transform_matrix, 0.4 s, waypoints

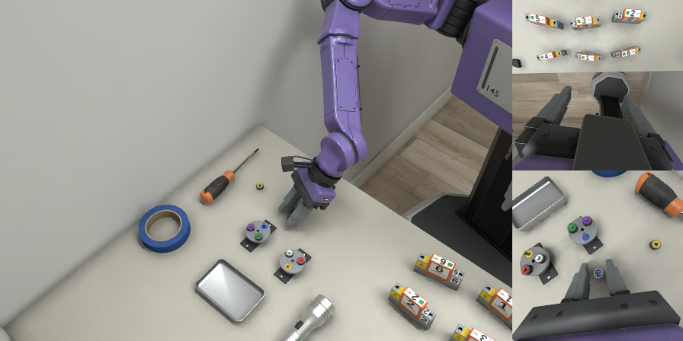R 634 -142 20, 55 -15 -82, -26 -97 0, 31. L 398 231 230, 0 0 -100, 0 -100 0, 94. Camera 1011 392 985, -31 -55 -78, -83 56 -6
right matrix: 0.793 -0.259 0.552 0.634 -0.212 -0.966 -0.148 -0.142 0.571 0.001 -0.821 0.020; gripper: 0.031
left matrix: 1.000 0.000 0.002 0.398 0.000 -1.000 -0.001 0.231 0.002 0.001 -1.000 0.230; gripper: 0.094

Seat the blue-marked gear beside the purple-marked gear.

right matrix: 0.794 -0.259 0.550 0.634 -0.213 -0.966 -0.148 -0.142 0.569 0.001 -0.822 0.019; gripper: 0.000
left matrix: 1.000 0.000 0.002 0.397 0.000 -1.000 -0.001 0.232 0.002 0.001 -1.000 0.229
